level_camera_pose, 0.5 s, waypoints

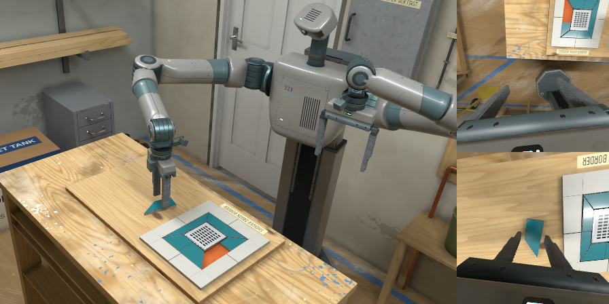R -156 920 1255, 0 100 0, 51 0 -86, 62. L 377 646 1129, 0 100 0, -83 0 55, 128. Camera 974, 4 50 87, 100 -8 0
R461730564500600500551500414062 L594662532500600500417500555128

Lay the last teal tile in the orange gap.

R461734564
